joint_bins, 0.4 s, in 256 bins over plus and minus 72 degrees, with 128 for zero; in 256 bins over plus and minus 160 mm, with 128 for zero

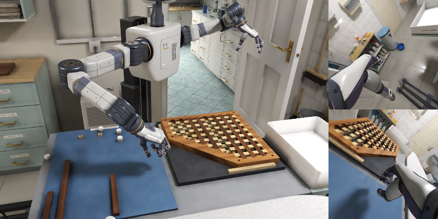R joints 85 95 -92 87 126 -65 -66, 436 -539 91, 2 2 -100, 67 75 3, 24, tips 15 27 124, 23 66 125, 6 66 125, -10 40 66, -21 39 59. L joints 105 71 -73 129 77 -100 70, 450 300 279, 1 0 -100, -96 -30 0, 96, tips 15 12 123, 21 -106 124, 4 -106 125, -13 -107 122, -28 -104 102. Torso joints 677. Base. Camera 921 -1163 700, -51 72 -48, 81 58 1

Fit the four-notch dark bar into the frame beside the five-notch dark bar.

125 121 130 89 136 108 101 63 128 128 128 128 128 128 128 128 128 128 128 128 128 128 128 128 128 128 128 128 128 128 255 128 128 128 128 128 128 128 128 128 128 128 128 128 128 128 128 128 128 128
